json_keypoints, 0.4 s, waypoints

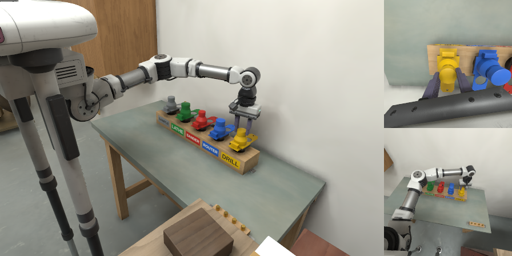R 705 -378 163, 1 -1 -100, -13 99 -1, 37. Base. Camera -78 -742 640, 68 54 -49, 64 -77 3
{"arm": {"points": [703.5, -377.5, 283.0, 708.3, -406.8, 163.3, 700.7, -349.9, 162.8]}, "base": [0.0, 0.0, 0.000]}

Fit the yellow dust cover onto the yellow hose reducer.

{"arm": {"points": [703.4, -377.7, 285.0, 709.4, -414.4, 165.3, 699.7, -342.7, 164.7]}, "base": [-0.1, 0.1, 0.001]}
